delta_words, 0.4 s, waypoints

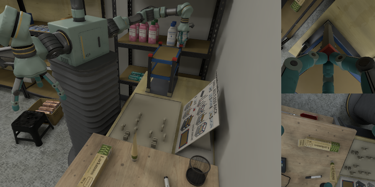R -340 363 504, 0 100 0, 56 0 83, 142, tips 0 -82 147, 71 41 147, -71 41 147. L 337 448 1386, 1 100 0, 85 -1 -52, 4, tips 0 11 146, 9 -5 145, -8 -4 145. Base. Camera 781, 2 57 82, 100 -3 0

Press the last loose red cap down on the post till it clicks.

R left 1 near 1 tipaway 0t500500500m500500500 L left 1 down 13 near 1 open 4t500501500i501499501m497498502 B500500500
